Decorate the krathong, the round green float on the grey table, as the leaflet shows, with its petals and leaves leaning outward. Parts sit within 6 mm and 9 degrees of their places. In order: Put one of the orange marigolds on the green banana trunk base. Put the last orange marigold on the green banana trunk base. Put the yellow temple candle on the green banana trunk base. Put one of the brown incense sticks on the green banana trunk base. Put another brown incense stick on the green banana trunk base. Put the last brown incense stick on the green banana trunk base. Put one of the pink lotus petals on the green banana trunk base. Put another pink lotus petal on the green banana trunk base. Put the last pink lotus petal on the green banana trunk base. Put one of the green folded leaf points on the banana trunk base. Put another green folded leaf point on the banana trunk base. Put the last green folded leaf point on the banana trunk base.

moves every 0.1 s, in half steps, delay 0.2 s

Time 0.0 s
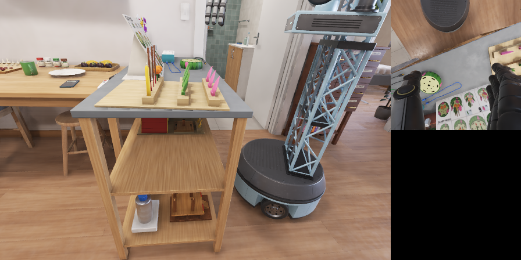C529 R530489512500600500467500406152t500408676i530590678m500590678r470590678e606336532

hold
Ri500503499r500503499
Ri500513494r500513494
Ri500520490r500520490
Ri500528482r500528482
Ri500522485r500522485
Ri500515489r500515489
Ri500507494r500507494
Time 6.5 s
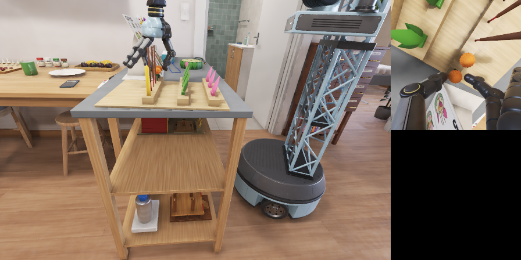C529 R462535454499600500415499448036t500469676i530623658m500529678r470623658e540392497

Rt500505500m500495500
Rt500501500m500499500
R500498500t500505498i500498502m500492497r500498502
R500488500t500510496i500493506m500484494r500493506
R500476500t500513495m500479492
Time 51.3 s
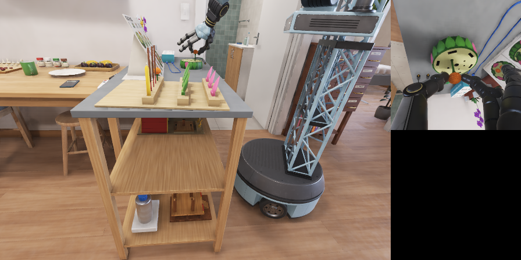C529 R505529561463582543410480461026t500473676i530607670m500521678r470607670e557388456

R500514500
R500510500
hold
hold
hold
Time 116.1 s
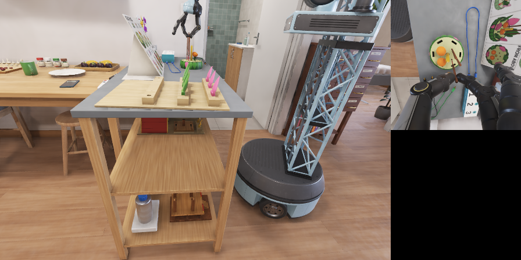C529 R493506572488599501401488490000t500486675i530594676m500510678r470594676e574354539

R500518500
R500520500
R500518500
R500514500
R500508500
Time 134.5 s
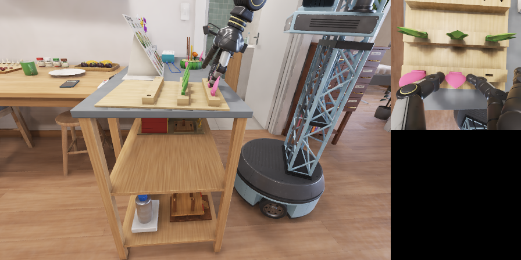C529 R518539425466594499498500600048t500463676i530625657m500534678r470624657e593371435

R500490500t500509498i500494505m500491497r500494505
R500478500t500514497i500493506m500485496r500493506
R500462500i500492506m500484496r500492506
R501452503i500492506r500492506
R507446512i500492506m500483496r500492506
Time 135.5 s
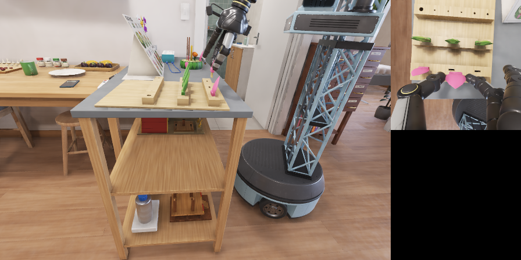C529 R520524430465594499495499600044t500464675i530608669m500532678r470608669e601360443

R478476555500478500500i500492504r500493504
R479476553501480498500
R476478554501480498500e472480578
R478482548498480499500i500497501e471484575
R477486545498480499500e470488576
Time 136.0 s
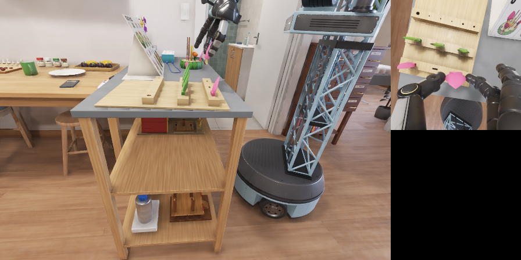C529 R515516448466594493479499598044t500464675i530597675m500532678r470598675e592350467

R476484547498480499500
R477482549500478500500
R479484546500478500500
R477486545498478499500e480496573
R473486547498480499500e482498570
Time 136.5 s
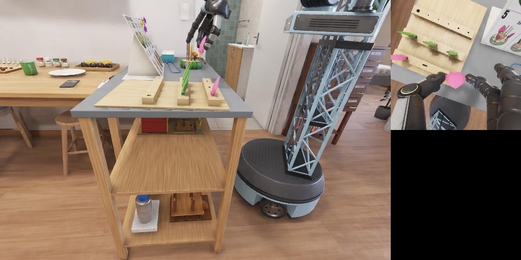C529 R509511459468594487461499592044t500464675i530594676m500532678r470597676e586347486

R473486547498478499500e484498567
R475486548500478500500e486500563
R469484556500474500500e486502563
R463482569498468499500e485504565
R456482579498464499500e485506558
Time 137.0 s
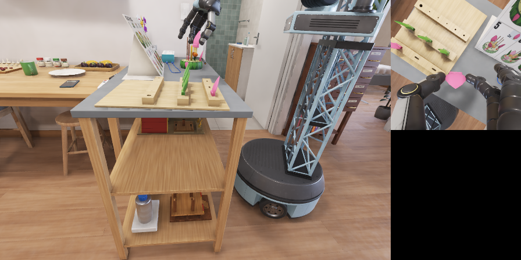C529 R503508471471594481444499583044t500464675i530594676m500532678r470597676e582346503

R451482590498460499500e481512557
R446480599500454500500e475516565
R442482608499450502500e469524575
R439484616497448501500
R441486620498448499500
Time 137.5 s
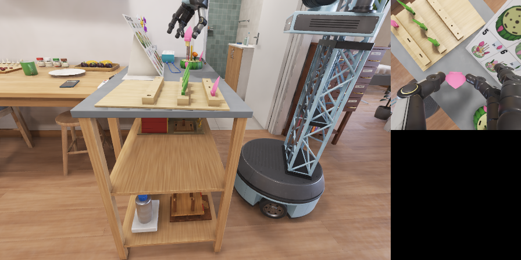C529 R492503492479594473420500560044t500464675i530594676m500532678r470597676e578348518

R442488622500448500500
R446494620500446500500
R449498622500446500500
R454506626500448500500
R461510626500448500500
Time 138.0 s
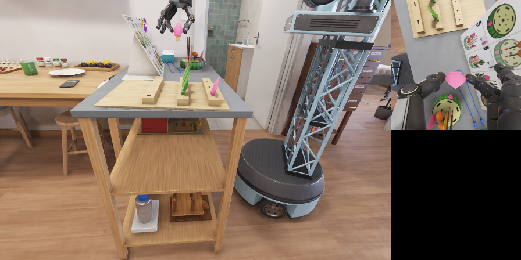C529 R479499522494594466401500516044t500464675i530594676m500532678r470597676e568358538

R471520625500448500500
R483528626500448500500
R502542622500450500500
R522552614500452500500
R542562596502462501500
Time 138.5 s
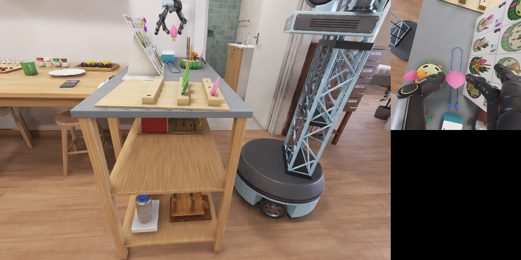C529 R471503554511594466405500469044t500464675i530594676m500532678r470597676e558376556

R560568576502474501500
R565564553502484501500
R560556533
R542544516
R525534505
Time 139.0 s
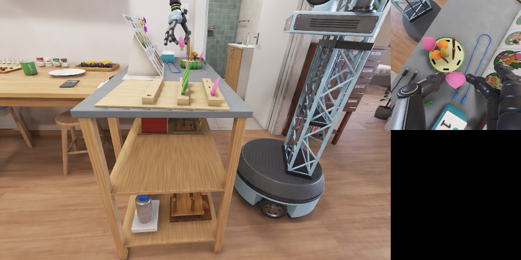C529 R482518577520593471418499442044t500464675i530594676m500532678r470597676e557386569

R512524501
R504516501
R500508500
hold
R500502500
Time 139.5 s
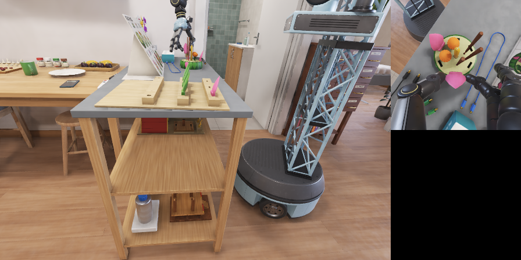C529 R489526579520594471419499442044t500464675i530594676m500532678r470597676e558387572

hold
hold
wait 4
R502504501501500498500
R502508501
R502512501
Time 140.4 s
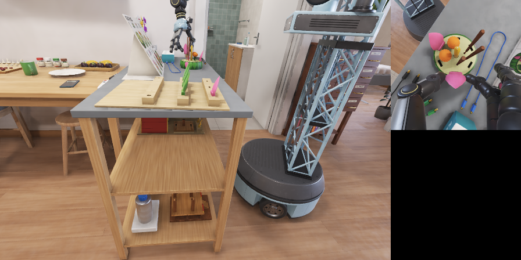C529 R489527580520594471419499442044t500464675i530594676m500532678r470597676e558388572

R502512501
R502514501
R500516500
R500518500
R500518500
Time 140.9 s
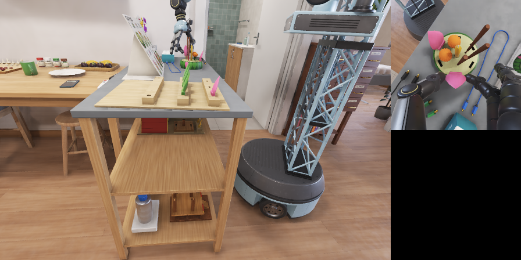C529 R489530580521594472419500442044t500464675i530594676m500532678r470597676e557389572

R500516500
R500514500
R500512500
R500508500
hold
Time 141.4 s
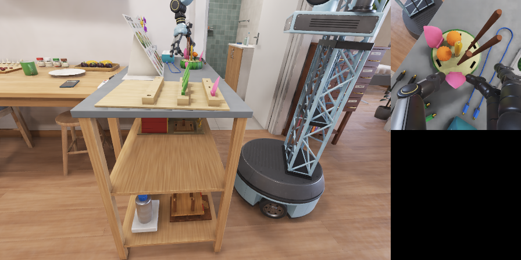C529 R489534580521594472419500442044t500464675i530594676m500532678r470597676e555392573

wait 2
Rt500506499m500491498
Rt500499500m500499500
Rm500501500
Rt500499500
Rm500501500
Rt500499500m500501500
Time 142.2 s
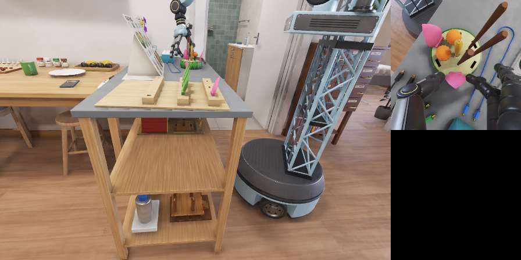C529 R489535580521594472419500442048t500463676i530594676m500534678r470597676e555393573

Rt500497500m500503500
Rt500496500
Rt500497500m500502500
Rt500499500i500514493m500502500r500513492
R502494501i500517491r500520487
R501484503i500517490r500520487
R496462507i500516489r500515489
R491438511i500514490r500510492e513468485
R488410507502498501500t500499500i500511492m500502500e519454479
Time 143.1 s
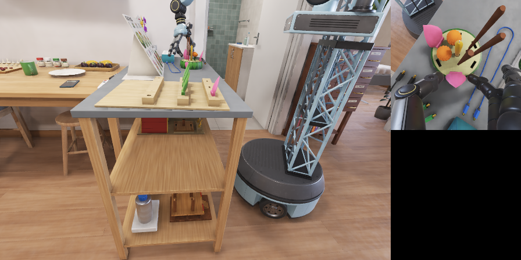C529 R489535580521594472419500442055t500460676i530607670m500538678r470611668e555392573

R491390496i500506495r500504497e527442475
R496382473503494502500
R502390446505490503500
R510408413507486504500i500502498
R516428393508484506500
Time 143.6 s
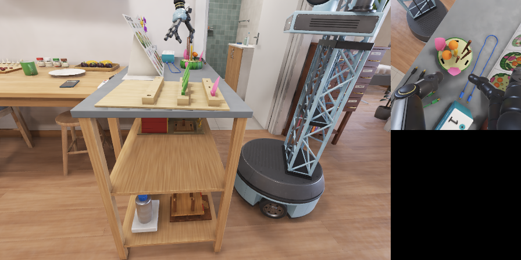C529 R487511580520594474420500440057t500459676i530623658m500539678r470625657e561379567

R523448383508480506500
R525462377509480508500
R526472375509480508500
R530480373508480510500
R528488372508478510500
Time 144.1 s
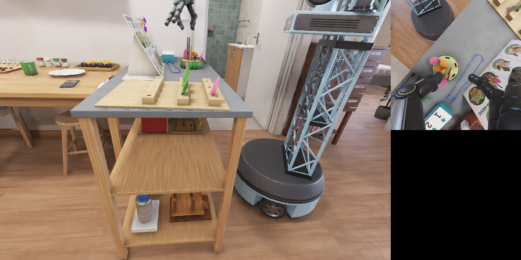C529 R491494553517597484430500429057t500459676i530623659m500539678r470625657e571360549

R529494370508478510500
R528500372508480510500
R531502371505480511500
R531506374505480511500
R531510374505480511500
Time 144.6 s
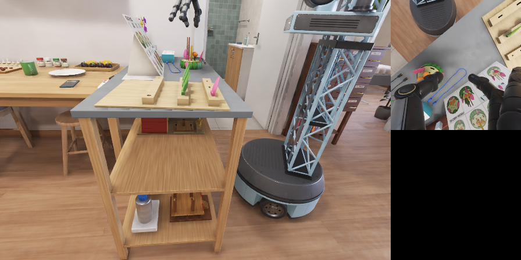C529 R497492521510599494444501417057t500459676i530623659m500539678r470625657e578349532

R531512371506478513500
R531514371506478513500
R531516374504480512500
R531520374504480512500
R530522376503480514500
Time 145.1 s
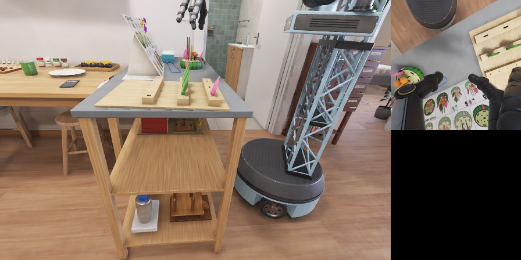C529 R504494491502600500459501409057t500459676i530623659m500539678r470625657e582346516

R533524375503478514500
R530526376501478513500
R530528376501480513500
R531532379501480513500
R531532381500480514500
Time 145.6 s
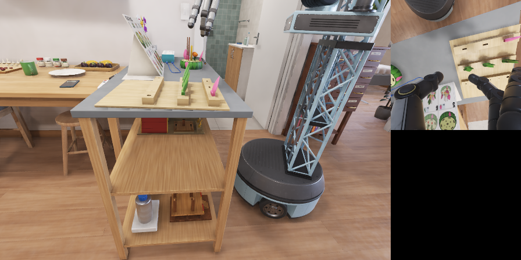C529 R511500456489599503478501403057t500459676i530623659m500540678r470625657e582346498

R529534385500480514500
R529538385500480514500
R528542384501482513500
R525546387501486510500
R521546404500490507500
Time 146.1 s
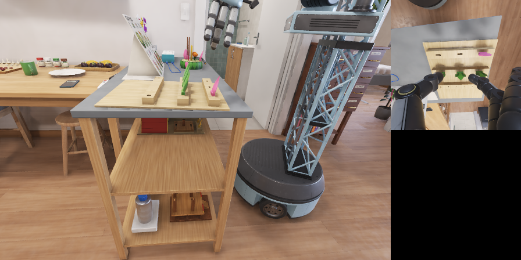C529 R518509426478597502495500400057t500459676i530623659m500539678r470625657e583352476

R514542425498494506500
R508538448
R504534469
R498526484
R498516496
